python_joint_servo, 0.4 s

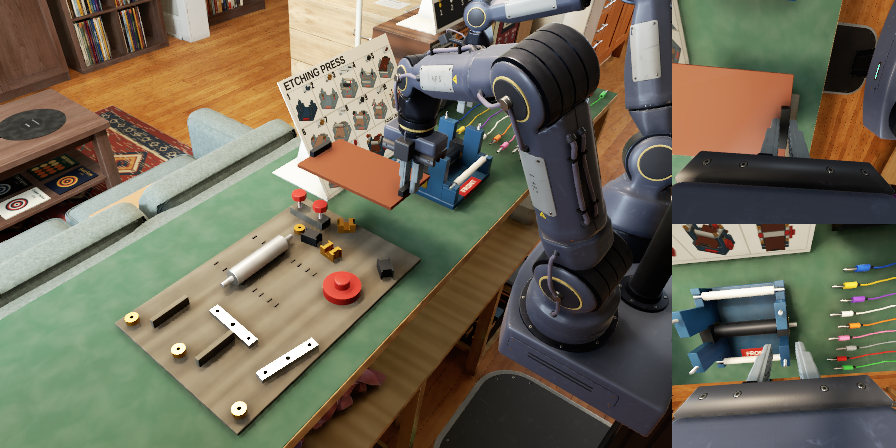R joints -13 27 -13 87 -16 68 6, 498 -242 177, 0 0 -100, 1 -100 0, 32. L joints -5 17 16 105 -25 68 -57, 406 148 185, 0 0 -100, -100 -1 0, 12. Torso joints 530. Base. Camera -17 886 773, 49 -60 -64, -77 -64 1
right.servo_j([-0.219, 0.463, -0.229, 1.515, -0.272, 1.189, 0.105])
right.gripper.move(0.032)
left.servo_j([-0.093, 0.303, 0.276, 1.834, -0.441, 1.183, -0.999])
left.gripper.move(0.012)
torso.move(0.530)
base.move(0.000, 0.000, 0.000)

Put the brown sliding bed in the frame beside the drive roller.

right.servo_j([-0.219, 0.462, -0.229, 1.516, -0.272, 1.188, 0.105])
left.servo_j([-0.312, 0.443, 0.337, 1.776, -0.458, 1.190, -0.712])
left.gripper.move(0.000)
